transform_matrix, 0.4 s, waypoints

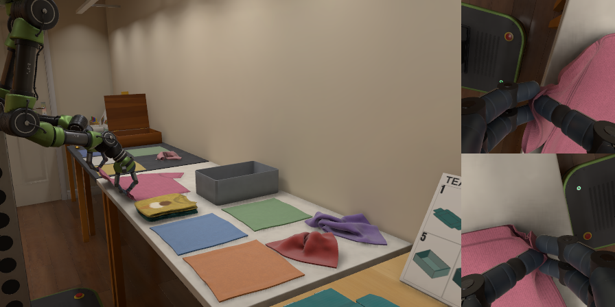R 356 -157 44, 0 -1 -100, -98 19 0, 0, tips 0 -4 141, 12 6 144, -12 6 144. L 306 154 90, 0 0 -100, 99 16 0, 0, tips 0 4 140, 12 -7 144, -12 -6 144. Base. Camera -57 -1751 538, 50 84 -21, 86 -51 -3
right matrix: -0.192 -0.981 -0.003 0.356 -0.981 0.192 -0.005 -0.157 0.006 0.002 -1.000 0.044; gripper: 0.000; thumb: 0.000 -0.004 0.141; index: 0.012 0.006 0.144; middle: -0.012 0.006 0.144
left matrix: -0.157 0.988 0.000 0.306 0.988 0.157 -0.001 0.154 -0.001 0.000 -1.000 0.090; gripper: 0.000; thumb: 0.000 0.004 0.140; index: 0.012 -0.007 0.144; middle: -0.012 -0.006 0.144
base: 0.000 0.000 0.000

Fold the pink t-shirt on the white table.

right matrix: -0.191 -0.979 -0.078 0.370 -0.981 0.192 0.001 -0.158 0.014 0.076 -0.997 0.049; thumb: 0.000 0.017 0.127; index: 0.012 -0.013 0.134; middle: -0.012 -0.012 0.134
left matrix: -0.157 0.985 -0.073 0.351 0.988 0.157 0.000 0.150 0.012 -0.072 -0.997 0.114; thumb: 0.000 -0.015 0.128; index: 0.012 0.012 0.135; middle: -0.012 0.011 0.134
